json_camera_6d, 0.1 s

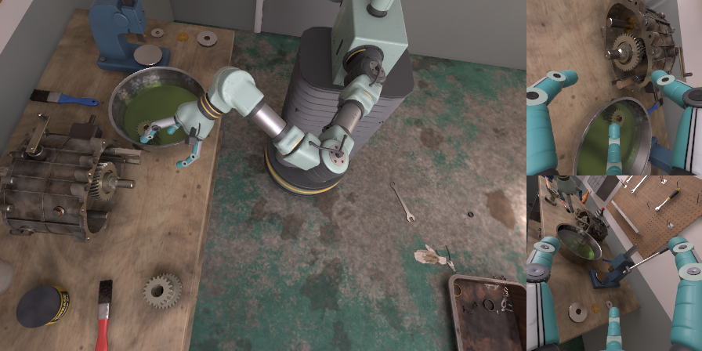R -40 -717 834, -65 70 -29, -73 -68 -2, 142, tips 0 -82 147, 71 41 147, -71 41 147. L -247 -81 699, -77 47 43, -54 -12 -84, 103, tips 0 60 147, 52 -30 146, -52 -30 147. Camera 839, 10 -38 -92
{"right": {"position": [-0.040, -0.717, 0.834], "rotation": [0.211, -0.196, -0.958, -0.730, -0.683, -0.022], "gripper": 0.142, "thumb": [0.000, -0.082, 0.147], "index": [0.071, 0.041, 0.147], "middle": [-0.071, 0.041, 0.147]}, "left": {"position": [-0.247, -0.081, 0.699], "rotation": [0.344, 0.873, -0.347, -0.536, -0.121, -0.836], "gripper": 0.103, "thumb": [0.000, 0.060, 0.147], "index": [0.052, -0.030, 0.146], "middle": [-0.052, -0.030, 0.147]}}

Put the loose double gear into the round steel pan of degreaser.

{"right": {"position": [-0.040, -0.717, 0.834], "rotation": [0.211, -0.196, -0.958, -0.730, -0.683, -0.021], "gripper": 0.142, "thumb": [0.000, -0.082, 0.147], "index": [0.071, 0.041, 0.147], "middle": [-0.071, 0.041, 0.147]}, "left": {"position": [-0.223, -0.019, 0.672], "rotation": [0.420, 0.847, -0.327, -0.512, -0.077, -0.856], "gripper": 0.104, "thumb": [0.000, 0.060, 0.147], "index": [0.052, -0.030, 0.146], "middle": [-0.052, -0.030, 0.147]}}
